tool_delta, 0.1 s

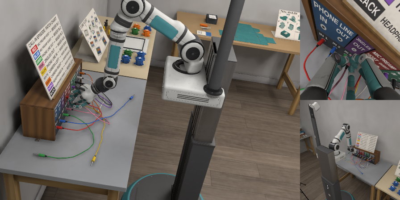R -279 1022 1450, -76 65 3, 24 24 94, 5, tips 0 -9 144, 8 -3 144, 5 7 144, -4 13 145, -11 -8 145. Camera 1169, 7 55 83, 99 -13 0

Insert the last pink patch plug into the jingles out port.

R500500506500500500510t500517488i474509479m484477478r514472477l527514477
